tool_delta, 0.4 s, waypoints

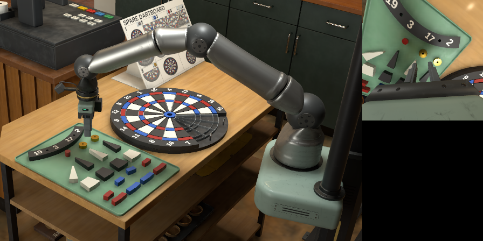R -235 953 1544, 1 100 0, -3 0 100, 27. Base. Camera 1029, 3 50 86, 100 -7 0

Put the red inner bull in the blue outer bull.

R557457516500500502500 B500500500
